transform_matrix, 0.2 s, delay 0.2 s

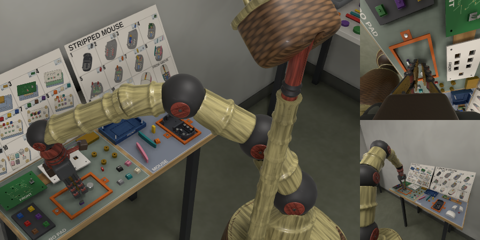R 485 438 31, -2 -31 -95, 100 -8 0, 9. Base. Camera -556 874 1327, 59 -46 -67, -57 -82 6
matrix: 0.075 0.997 -0.024 0.485 0.949 -0.079 -0.306 0.438 -0.307 0.000 -0.952 0.031; gripper: 0.009
base: 0.000 0.000 0.000

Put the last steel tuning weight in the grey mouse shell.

matrix: 0.120 0.992 -0.036 0.491 0.945 -0.125 -0.301 0.394 -0.304 0.002 -0.953 0.067; gripper: 0.007
